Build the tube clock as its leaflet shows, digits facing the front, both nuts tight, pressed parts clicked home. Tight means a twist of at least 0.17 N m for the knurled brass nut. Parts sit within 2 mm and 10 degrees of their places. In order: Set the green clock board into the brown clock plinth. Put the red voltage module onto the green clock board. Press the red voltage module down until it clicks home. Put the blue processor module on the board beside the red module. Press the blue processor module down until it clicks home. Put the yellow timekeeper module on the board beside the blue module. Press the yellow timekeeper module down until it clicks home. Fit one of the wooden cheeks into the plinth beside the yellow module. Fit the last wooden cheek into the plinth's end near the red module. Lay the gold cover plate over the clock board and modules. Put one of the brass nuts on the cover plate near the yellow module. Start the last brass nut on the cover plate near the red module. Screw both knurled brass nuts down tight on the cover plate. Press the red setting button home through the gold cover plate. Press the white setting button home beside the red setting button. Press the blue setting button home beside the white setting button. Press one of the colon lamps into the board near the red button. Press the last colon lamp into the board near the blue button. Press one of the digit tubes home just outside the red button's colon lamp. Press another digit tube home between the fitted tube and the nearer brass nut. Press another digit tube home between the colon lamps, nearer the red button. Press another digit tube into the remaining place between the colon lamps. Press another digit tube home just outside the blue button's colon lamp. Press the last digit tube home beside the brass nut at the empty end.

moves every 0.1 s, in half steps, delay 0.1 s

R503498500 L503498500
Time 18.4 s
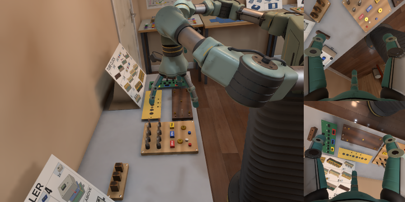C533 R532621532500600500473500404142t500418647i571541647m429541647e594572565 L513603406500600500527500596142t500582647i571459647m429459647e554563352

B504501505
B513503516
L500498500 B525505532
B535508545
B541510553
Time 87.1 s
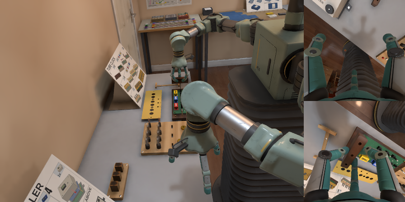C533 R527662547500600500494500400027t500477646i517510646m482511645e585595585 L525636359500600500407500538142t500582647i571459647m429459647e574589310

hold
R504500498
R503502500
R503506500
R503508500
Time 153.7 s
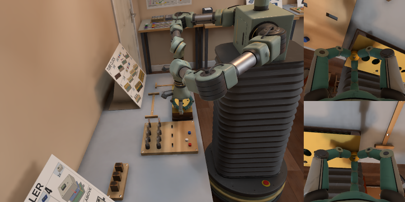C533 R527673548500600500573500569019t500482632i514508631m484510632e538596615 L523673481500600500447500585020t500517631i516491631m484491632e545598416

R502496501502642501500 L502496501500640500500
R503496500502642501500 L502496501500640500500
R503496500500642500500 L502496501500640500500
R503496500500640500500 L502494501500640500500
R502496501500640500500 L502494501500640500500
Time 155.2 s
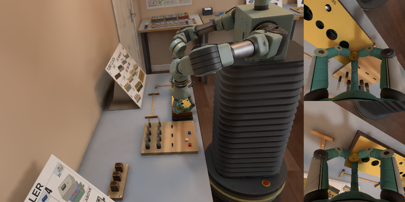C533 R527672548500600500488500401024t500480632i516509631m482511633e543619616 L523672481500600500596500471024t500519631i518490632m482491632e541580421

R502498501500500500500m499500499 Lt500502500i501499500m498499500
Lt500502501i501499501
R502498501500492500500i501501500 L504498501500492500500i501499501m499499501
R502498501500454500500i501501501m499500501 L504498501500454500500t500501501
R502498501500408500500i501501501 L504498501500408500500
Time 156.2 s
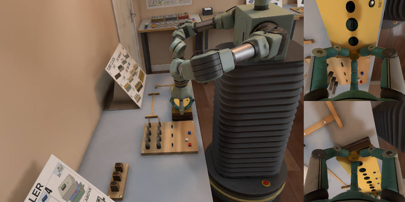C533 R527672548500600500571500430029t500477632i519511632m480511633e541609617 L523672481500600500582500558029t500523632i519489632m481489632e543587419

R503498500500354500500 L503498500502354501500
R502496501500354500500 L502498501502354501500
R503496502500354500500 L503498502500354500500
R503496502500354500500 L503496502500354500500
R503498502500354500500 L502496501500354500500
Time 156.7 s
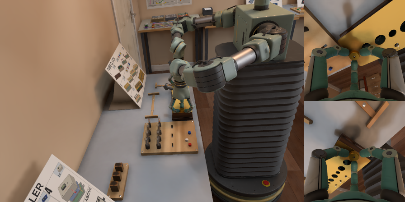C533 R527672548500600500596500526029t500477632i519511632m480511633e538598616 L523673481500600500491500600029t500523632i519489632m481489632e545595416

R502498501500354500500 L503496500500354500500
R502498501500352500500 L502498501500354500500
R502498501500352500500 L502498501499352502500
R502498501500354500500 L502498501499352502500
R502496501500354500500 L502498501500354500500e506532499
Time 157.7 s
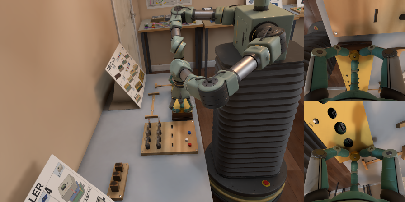C533 R527672548500600500429500570029t500477632i519512632m480511633e536581610 L523672481500600500418500442029t500523632i519489632m481489632e548611415

R503498502498354499500 L502498501500354500500
R503496502498354499500 L502498501499354502500
R503498502500354500500 L503498502499354502500
R502498501500352500500 L503498502500354500500
R502498501500352500500 L502496501500354500500
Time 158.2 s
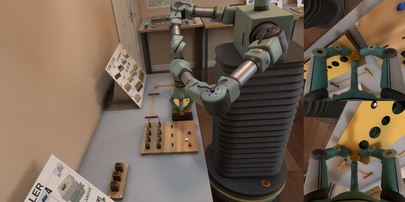C533 R527672548500600500404500474029t500477632i519512632m480511633e536575606 L523673481500600500509500400029t500523632i519489632m481489632e550620416

R502498501500360500500 L503496500500360500500
R502498501500400500500 L502496501500400500500
R502496501500446500500 L502498501500444500500
R503498502 L502498501
Rt500504500i497498500m504498499 Lt500496500i496502500m503502500
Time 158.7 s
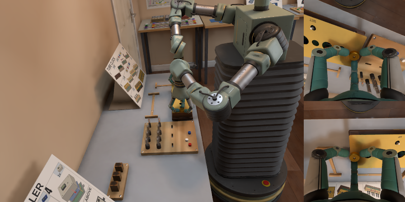C533 R527672548500600500448500415029t500477632i519512632m480511633e536571604 L523672481500600500575500434029t500523632i519489632m481489632e552625418

Rt500505500i496497500m505498499 Lt500495500m504502500
Rt500501500i499499499m501500499 Lt500499500i499500500m501500500
Rt500501499i497498498m503498498 Lt500499499i497502498m503502498
R503498500t500503498i495497496m506497496 Lt500497498i495503496m505503496
Rt500502499i496498498m505497498 Lt500498499i497502498m503502498
Ri498499499m503498499 Li497502498
Ri498499499 Lt500498499i496502498m503502498
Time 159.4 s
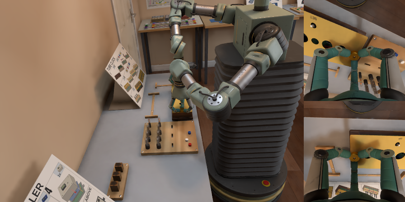C533 R527673548500600500448500415020t500482631i515509631m484509632e536571604 L523673481500600500575500434021t500518631i516491632m484491631e552625418

Rt500502499i497498498m505498497 Li495503497m504502498
Ri496498498
Rt500504498i495497497m507497496
Lt500497498i495503497m505503497
hold
R504498501500524500500m506496497 L504498501499526502500
R504498501500568500500 L504498501499570502500i494503497
R504498501500612500500i495497498 L503496500500612500500
R503498502500636500500t500504498i494498497m507495496 L502496501500636500500
R503498502500646500500t500505498i493497496m508495495 L502496501500644500500i495504497m506502497
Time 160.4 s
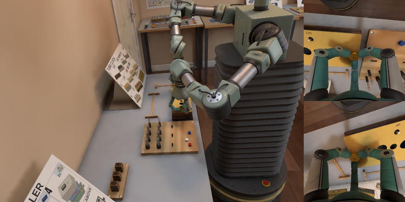C533 R527673548500600500414500449020t500482631i515508631m484510632e536574605 L523673481500600500534500406020t500518631i515490632m484492631e551621417

R503498502502646501500i492497496 L502496501500646500500t500496498i494505495m507502496
R503498502502648501500m508494495 L503496500500646500500
R503498502502646501500 L503496500500644500500i494505496
R503498502499648502500 L503496502500644500500
R503498502499646502500 L503496502500646500500m508503496
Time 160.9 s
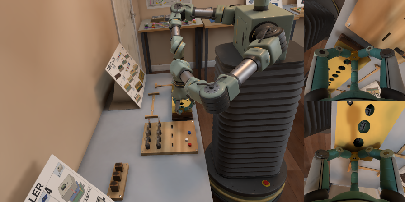C533 R527673548500600500413500549020t500483631i516508632m485510632e536580609 L523673481500600500437500423020t500518631i515491631m484491631e549612415

R503498502499648502500 L503496502500646500500
R503498502500648500500 L504496501500646500500
R503498502500648500500 L504496501500646500500m507502496
R503498502500646500500 L504496501500646500500
R506498502500646500500 L503496500500646500500
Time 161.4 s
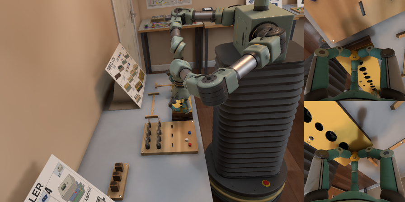C533 R526673548500600500499500600019t500483632i516508632m485510632e537588613 L523673481500600500401500516020t500518631i516491631m485491631e547604415

R506498502500646500500 L502496501499646502500
R504498501500646500500 L502496501499646502500
R503498502500646500500 L503496502499646502500
R502498501502648501500 L502496501498646499500
R502498501502648501500 L502496501498646499500
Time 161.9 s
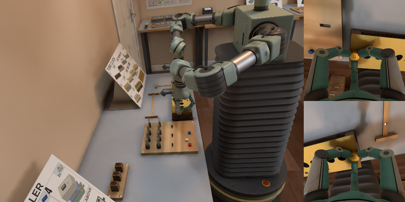C533 R527673548500600500591500541019t500482632i515508632m485510632e538597616 L523673481500600500474500597020t500518631i516491632m485491631e545596416

R503498500500648500500 L502496501498646499500
R503498500500646500500t500505497i491498495m507493495 L503496500500646500500
R503498500500646500500 L503496500500646500500
R503498500500646500500 L503496500500646500500
R503496500500646500500 L502496501500646500500
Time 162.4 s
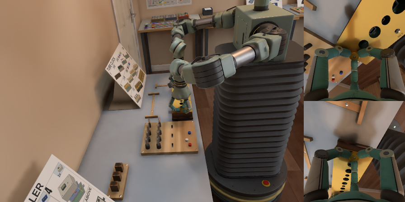C533 R527673548500600500587500451019t500482632i515509632m484509632e540607617 L523673481500600500563500578020t500518631i516491632m485491631e543588418

R502496501502646501500 L502496501500646500500
R502496501502646501500 L502496501500646500500
R500498500502646501500 L503496500500646500500
R500498500500622500500t500503499i496499498m504497498 L503496500498622499500t500498499i496502498m503501498
R500498500500578500500t500500499i500499500m501500500 L503496500498578499500t500501500i499500500m501500500
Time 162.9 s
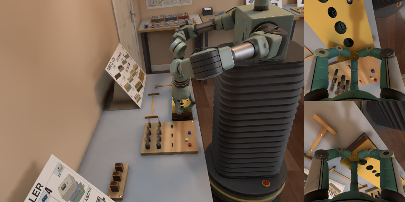C533 R527673548500600500503500400020t500482632i515509632m484509632e543617616 L523673481500600500599500487020t500518631i516491632m485491631e542581421

Rt500498500i501501500m499501500 Lt500502500i501500500m499499500
Rt500497500i502502500m497501500 Lt500503500i502499500m498499500
Rt500497500m497501500
hold
Ri501501500 Li501500499
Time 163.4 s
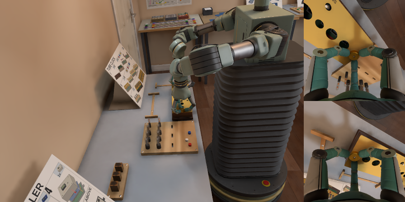C533 R527673548500600500488500401027t500478632i518511632m481511632e543618616 L523673480500600500596500472026t500521631i518489632m482490632e541580421

Ri502501500m499500500
R504496501500474500500t500499501 L503498502500474500500
R504496501500430500500m499500500 L503498502502430501500t500501500i501500500m499499500
R502496501500388500500 L502498501502388501500t500501501i501499501m498499501
R502498501500364500500m500501500 L502498501500364500500t500501501
R502498501500356500500 L503496500500356500500t500501501
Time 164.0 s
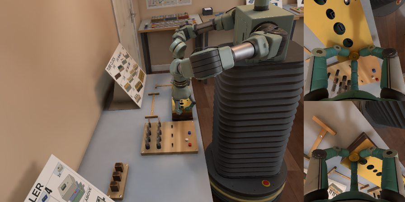C533 R527673548500600501537500407030t500477633i520511632m480511633e541613616 L523673481500600500598500522029t500522632i519489632m481489632e542584420

R502498501498354499500 L502496501500354500500
R502498501498354499500 L502496501499354502500
R502496501498354499500 L502498501499354502500
R502496501500354500500 L503498500500354500500e506530492
R502496501500354500500 L503498500500354500500
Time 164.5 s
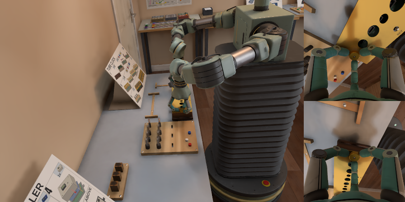C533 R527673548500600500599500486030t500477633i520511632m480512633e539603616 L523673481500600500530500595029t500523632i519489632m481489632e544591417

R503498500500354500500 L502498501500354500500
R504498501500354500500 L503498502499352502500
R503498500498354499500 L503498502499352502500
R503498502498354499500 L502498501499352502500
R502498501500354500500 L502498501502354501500
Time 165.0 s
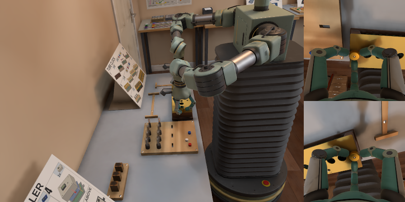C533 R527673548500600500562500578030t500477633i520511632m480512633e537594614 L523673481500600499432500573029t500523632i519489632m481489632e545598416

R502498501500354500500 L502498501502354501500
R502496501500354500500 L503496500502354501500
R502496501498354499500 L502496501500354500500
R503496502498354499500 L502498501500354500500
R502498501498352499500 L503498502500354500500
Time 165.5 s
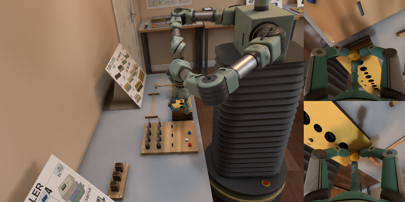C533 R527673548500600500463500593030t500477633i520511632m480512633e536585612 L523673481500600500402500478029t500523632i519489632m481489632e547607415

R502498501499352502500 L503498502500354500500
R502498501500354500500 L503498502500354500500
R503498502500354500500 L502498501500354500500
R502498501500354500500 L502498501500354500500
R502498501500354500500 L502496501500354500500
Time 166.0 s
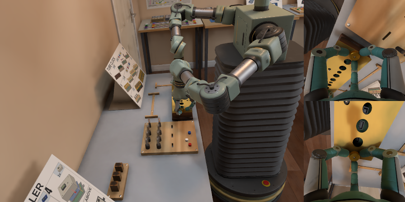C533 R527673548500600500401500515030t500477633i520511632m480512633e536578608 L523673481500600500470500405029t500523632i519489632m481489632e550616416

R502496501500354500500 L502496501500354500500
R502496501500354500500 L502498501500354500500
R502498501500352500500 L502498501500354500500
R503498500500378500500 L502498501500378500500
R502498501500422500500 L502496501499422502500
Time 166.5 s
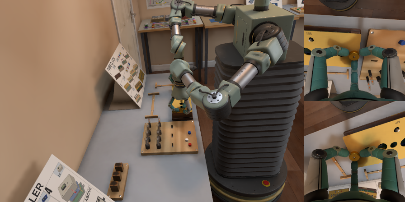C533 R527673548500600500442500419030t500477633i520511632m480512633e536572604 L523673481500600500571500429029t500523632i519489632m481489632e552625418

hold
hold
Rt500505500i496498501m504497500 L503498502t500495500i496502500m504502500
hold
R504498501t500504500i496498500 Lt500498500i498501500m501501500
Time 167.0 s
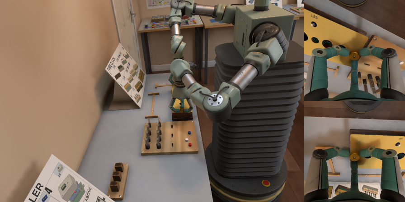C533 R527673548500600500449500414023t500481633i517510633m483510633e536571603 L523673481499600500577500436023t500519632i517490632m483490633e552626418

Rt500501499i498498498m502499498 L502500501t500499499i498502498m503501498
Rt500503497i495497496m505497496 Lt500497497i495503496m506503496
Rt500505496i493496495m507496495 Lt500495497i493504496m507504495
R502498501 Li494503497
Rt500505498i493495496 L503496500500500500500t500497499i496502498m504503498
Rt500504498i495496497m505497497
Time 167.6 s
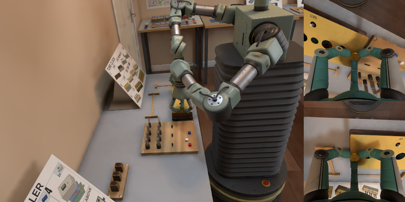C533 R527673548500600500449500414020t500482632i516509632m485509632e535571603 L523673481500600500576500436021t500518632i516491631m484491631e552626418

Rt500503499m505497498
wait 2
R503498502500546500500 L502496501500546500500
R503498502500594500500 L502496501500592500500
R504498501500632500500 L502496501500632500500
R504498501500644500500 L502496501500642500500
R503498500500646500500t500505497i494496496m506496496 L503496502500646500500t500497498i496504497m505502497
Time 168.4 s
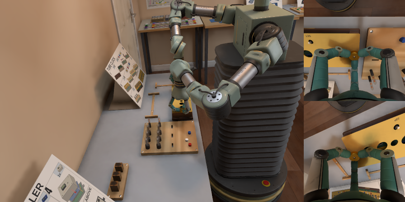C533 R527673548500600500405500468020t500482632i516509632m485509632e535574606 L523673481500600500516500401020t500518632i515490631m484492631e551620416

R503498500500646500500t500506497i493496496 L502496501500646500500t500496498i495505497m506503497
R502498501500646500500i492495495m507495495 L503496500500646500500t500495497i494505496m507503496
R502496501499646502500 L503496500500646500500
R502496501500646503500 L503496500500646500500
R503496500502646501500 L502496501498646499500i495505496
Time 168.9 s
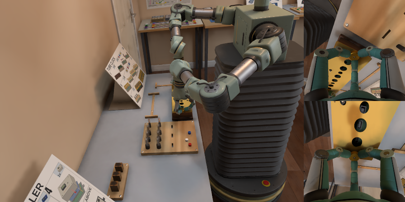C533 R527673548500600500418500558019t500482632i516509632m485508632e536581610 L523673481500600500430500429020t500518631i515490631m484492631e549611415

R503498500500646500500 L502496501498646499500
R502498501500648500500 L502496501500646500500
R502496501499648502500 L503496500500646500500
R502496501502648501500 L503496500500646500500
R502496501502646501500 L503496500500648500500
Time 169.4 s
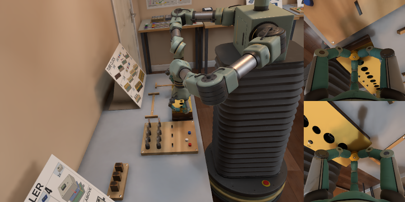C533 R527673548500600500509500600019t500482632i516509632m485508632e537589613 L523673481500600500403500525020t500518631i515491631m484492631e546603415

R502498501500646500500 L502496501500648500500
R502496501500646500500i493496496 L502496501500646500500
R502498501500646500500 L502496501500646500500
R502498501500646500500 L502496501500646500500
R502496501502646501500 L503496500500646500500i495506496m507502496
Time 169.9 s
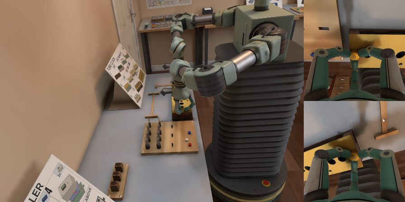C533 R527673548500600500595500532019t500482632i516509632m485508632e538598616 L523673481500600500483500599020t500518631i515491631m484492631e544595416

R503496502502646501500 L502496501500646500500
R503496502500648500500i494495496m506496496 L502496501500646500500
R503498502500648500500 L502496501500648500500
R503498502500648500500 L502496501500648500500e489456515
R503496502500646500500 L503496502500646500500
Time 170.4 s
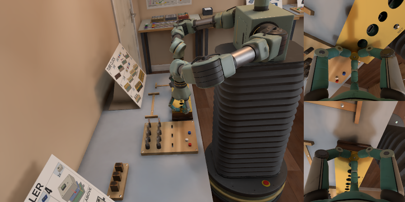C533 R527673548500600500582500442019t500482632i516509632m485509632e540608617 L523673481500600500570500571020t500518631i516491631m485492631e543588418

R503496502500646500500 L503496502500646500500
R503496502500646500500 L503496502500646500500
R502496501500638500500t500504497i495497497m504497497 L504496501498640499500t500496498i496504497m505502497
R503496500500600500500t500501499i498499499m501499499 L503496500497600500500t500499499i498501499m502501499
Rt500499500i501500500m499500500 L504496501499556502500t500501500i501500500m499500500
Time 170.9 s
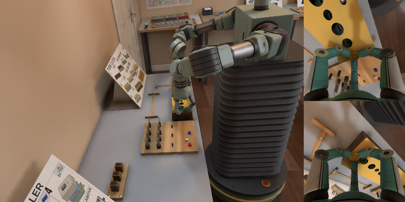C533 R527673548501600500497500400020t500482632i516509632m485509632e543617616 L523673481500600500598500481020t500518631i516491632m485491631e541580422

Rt500498500i502501500m498501500 Lt500502500i502499500m498499500
R503498500502504501500t500497500i503502500m497501500 L503496500500504500500t500503500i503499500m498498500
Rt500497500m497501500
R502498501m498501500
hold
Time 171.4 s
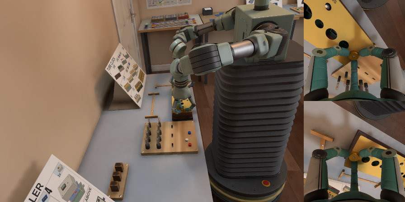C533 R527673548500600501488501401028t500478632i519511633m481510632e543618616 L523673480500600500596500473027t500522632i519489632m482489632e541579422

R502496501499492502500m499501500 L503498502500492500500m499500500
R502498501499454502500 L503498502500454500500t500501501m498499501
R502498501500410500500 L503498502500410500500i501500501
R502498501500374500500 L502498501500376500500
R502496501500360500500 L502498501502360501500
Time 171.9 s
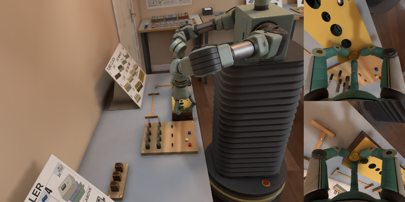C533 R527673548500600500528501404029t500477632i520511633m480511632e542614616 L523673481500600500599500512029t500523632i520489632m481489632e541582421

R503496500498358499500 L503498500502356501500i500499500
R504498501500356500500 L503498500500356500500
R502498501500356500500 L503496500500356500500
R502498501500356500500 L502496501500356500500
R502496501500356500500 L502498501499356502500
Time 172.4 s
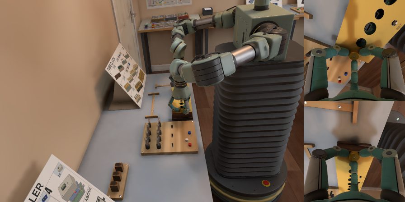C533 R527673548500600500599500484029t500477632i520511633m480511632e539604616 L523673481500600500532500595030t500523633i520488632m480489633e543590418

R502496501500356500500 L502498501500356500500
R503498502500356500500 L502498501500356500500
R502498501500356500500 L502496501500354500500
R503498500500356500500 L502498501499356502500
R503496500500356500500 L503498500499356502500
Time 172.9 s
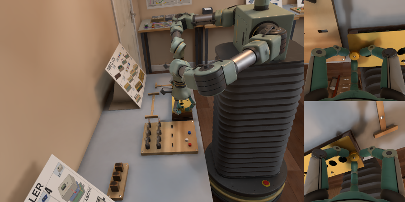C533 R527673548500600500572500569029t500477632i520511633m480511632e537594615 L523673481500600500443500582030t500523633i520488632m480489633e545598416

R502496501500356500500 L503498500500356500500
R502498501500356500500 L503498500500356500500
R502498501500356500500 L503498502500356500500
R502498501500356500500 L503498502500356500500
R503496502500356500500 L503496502499356502500
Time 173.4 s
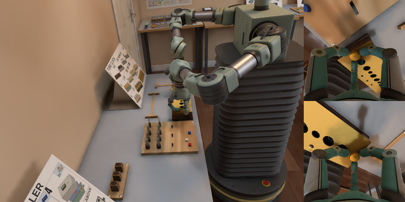C533 R527673548500600500478500597029t500477632i520511633m480511632e536586612 L523673481500600500400500493030t500523633i520488632m480489633e547606415

R503498502500356500500 L502496501499356502500
R502498501500356500500 L502496501499356502500e505532504
R502498501501362498500 L502498501500362500500
R502498501500402500500 L502498501500400500500
R502496501500446500500
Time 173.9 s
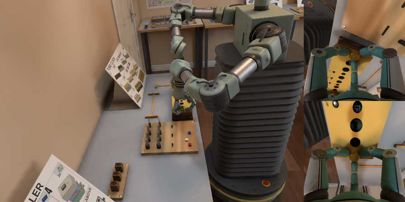C533 R527673548500600500407500536029t500477632i520511633m480511632e536579608 L523673481500600500450500414030t500523633i520488632m480489633e549613415

hold
Rt500504500i496498500m503498500 Lt500496500i497502500m504502500
Rt500505500m504498500 Lt500495500i496503500
Ri496498500 Li496503500m504502500
Rt500501499i498499498m502499499 Lt500500499i498501498m502501498
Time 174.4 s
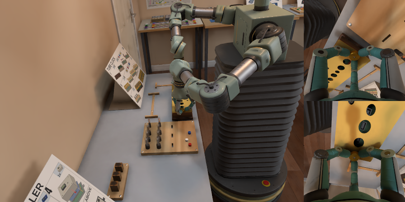C533 R527673548500600500404500528022t500481633i517510633m483510632e536578608 L523673481500600500457500410023t500519633i517490633m483490633e549613415

Rt500502498i495497496m504498497 Lt500498498i497502497m504503497
Rt500505497i493496495m507496496 Li496502497m506504496
Lt500497498
Rt500505497i493496496m507496496 Lt500496499i495503498
Ri492496496
Rt500505497i492495496
Lt500497498m506504497
Ri492495495
hold
R502496501500522500500 L502496501500524500500
R502496501500564500500 L502496501500566500500
R502496501500604500500 L502496501500606500500
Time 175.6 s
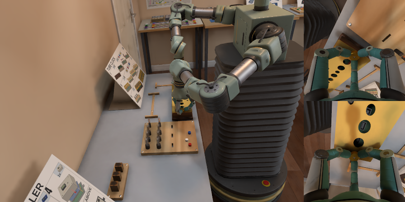C533 R527673548500600500406500534020t500482632i515509632m485509631e536579609 L523673481500600500451500413020t500518632i515491632m484491632e549612416

R503496500500626500500 L502496501500630500500
R503496500500634500500 L503496500500638500500
R503496500500636500500 L503498500500642500500
R503496500500636500500 L504498501500642500500t500495497i495504496m507503495
R503496500500636500500 L504496501500642500500i494504496m509504495
